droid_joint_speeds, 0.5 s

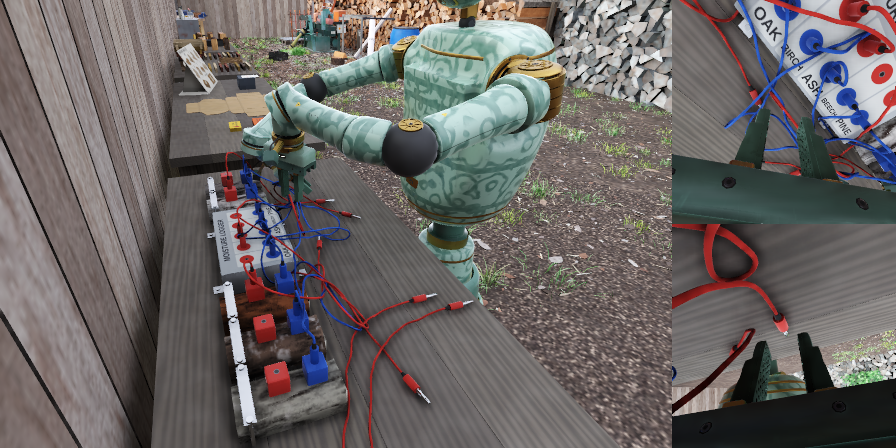R joints 75 34 -94 72 153 -122 91, 392 -211 58, -67 12 -73, -19 -98 1, 28. L joints 84 18 -80 84 118 -111 139, 495 42 172, -3 -10 -99, 62 -78 6, 28. Torso joints 383. Base. Camera 671 848 578, -29 -81 -51, -94 33 0

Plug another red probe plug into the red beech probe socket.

[0.00, 0.00, 0.00, 0.00, 0.00, 0.00, 0.00, 0.74, -0.39, 0.53, 0.35, 0.27, 0.31, 0.50, -0.09, 0.74, 0.000, 0.000, 0.000, 0.000]
